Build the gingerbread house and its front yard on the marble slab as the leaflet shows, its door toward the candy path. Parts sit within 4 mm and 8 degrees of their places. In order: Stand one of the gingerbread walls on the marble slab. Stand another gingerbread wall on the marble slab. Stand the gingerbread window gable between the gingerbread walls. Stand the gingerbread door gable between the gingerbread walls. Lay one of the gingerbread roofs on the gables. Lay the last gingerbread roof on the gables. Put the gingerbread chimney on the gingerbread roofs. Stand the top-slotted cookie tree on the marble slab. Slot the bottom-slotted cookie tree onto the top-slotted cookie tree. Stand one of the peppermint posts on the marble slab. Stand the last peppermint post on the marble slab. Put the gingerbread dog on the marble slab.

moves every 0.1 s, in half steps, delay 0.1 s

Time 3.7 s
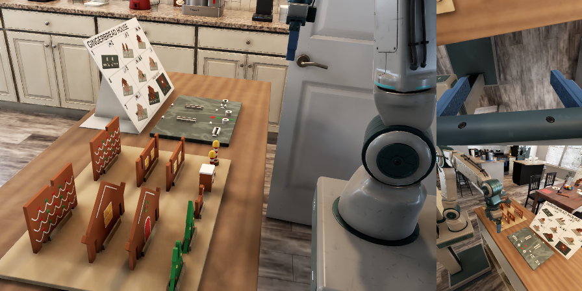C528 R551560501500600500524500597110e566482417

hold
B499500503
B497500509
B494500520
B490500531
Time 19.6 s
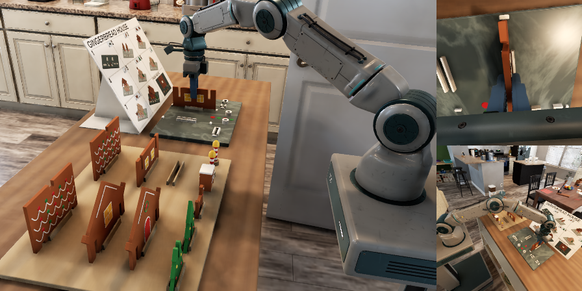C528 R485615554504600500519500598006e536533488

R504504498501500506500
hold
hold
R500500500
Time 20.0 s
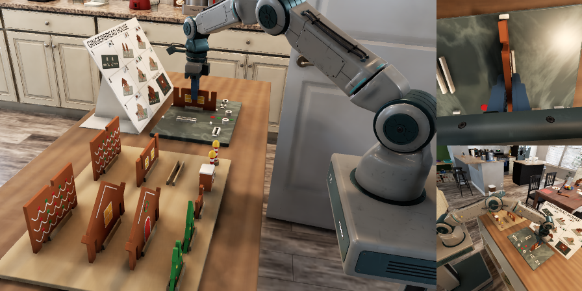C528 R485616554501600500519500598006e537531487

hold
R500500500500500500515
hold
hold
R500500500
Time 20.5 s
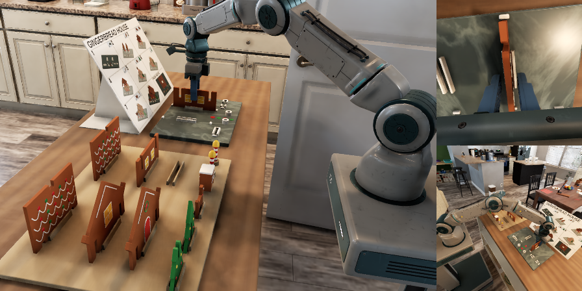C528 R485616554501600500519500598021e537531487

R500498500
R500484500
R500464500
R500442497500502500500
R498434486500506500500
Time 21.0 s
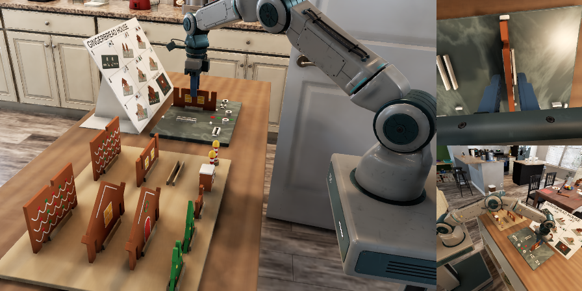C528 R485609554501600500519500598021e538529486

R489448452500518500500
R482470417500530500516
R479486402500536500500
R480494403500538500500
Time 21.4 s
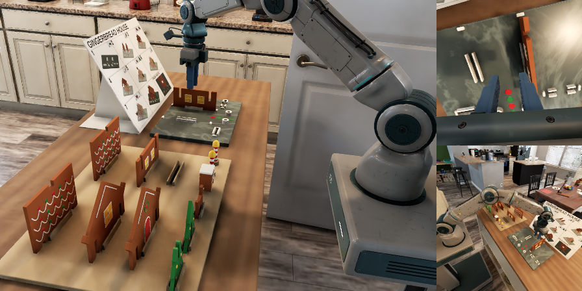C528 R482602540500600501536499593037e538519476

R481498408499538502500
R480500413500538500500e489472434
R481498416500538500500e490476437
R482498417498538499500e492480441
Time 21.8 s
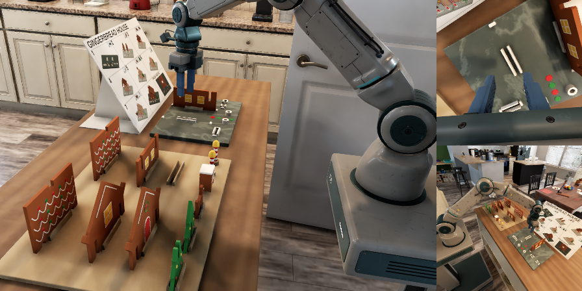C528 R478602522500600501560499580037e536512462

R484498418497538500500
R483500420500538500500
R483498420500538500500
R483498420500538500500
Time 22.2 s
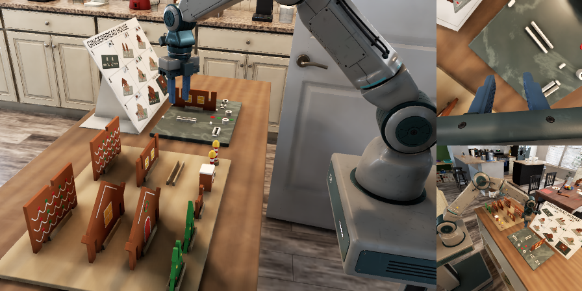C528 R474601506500600501579499561037e535508451

R483498422500538500500
R483500420498538499500
R481500418498538499500
R481500418499538502500
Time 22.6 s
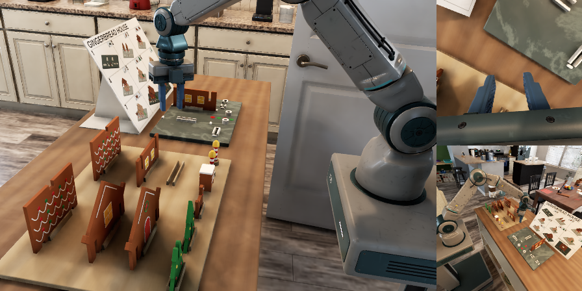C528 R470601489500600500593499537037e535507441

R482498417500538500500
R484498415500538500500
R480500413500538500500
R480500410499538502500
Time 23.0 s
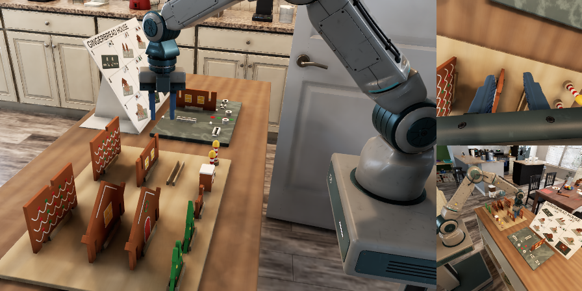C528 R466601472500600501599500511037e535506430

R480502407500538500500
R481506408500536500500e499510442
R485516426500526500500e493514452
R490524453500518500500
